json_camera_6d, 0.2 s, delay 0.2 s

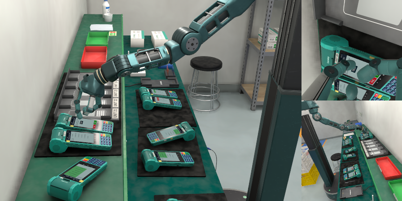R -258 56 1366, -40 90 18, 91 41 -6, 9, tips 0 0 153, 17 10 113, -17 10 113. Base. Camera 906, 3 -90 -44
{"arm": {"position": [-0.258, 0.056, 1.366], "rotation": [0.133, -0.138, 0.981, 0.908, 0.415, -0.065], "gripper": 0.009, "thumb": [0.000, 0.000, 0.153], "index": [0.017, 0.010, 0.113], "middle": [-0.017, 0.010, 0.113]}, "base": [0.000, 0.000, 0.000]}

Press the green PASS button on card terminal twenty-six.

{"arm": {"position": [-0.250, 0.063, 1.351], "rotation": [0.133, -0.138, 0.982, 0.908, 0.414, -0.065], "gripper": 0.010, "thumb": [0.000, 0.000, 0.152], "index": [0.017, 0.010, 0.113], "middle": [-0.017, 0.010, 0.113]}, "base": [0.000, 0.000, 0.000]}
